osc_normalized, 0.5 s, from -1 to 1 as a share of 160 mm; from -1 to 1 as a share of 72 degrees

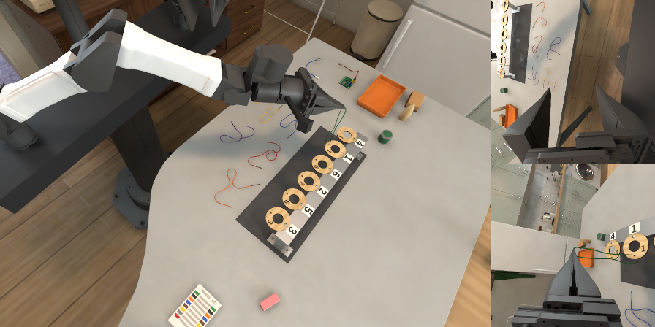R 664 137 986, 72 66 -20, -1 -28 -96, 0. L 232 192 980, 46 -35 -82, -89 -17 -43, 75. Camera 702 -359 1439, -24 46 -85, 83 55 7

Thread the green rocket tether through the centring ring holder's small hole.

[-0.005, 0.007, -0.015, -0.001, 0.003, 0.006, 1.00, 0.000, 0.000, 0.000, 0.000, 0.000, 0.000, -1.00]
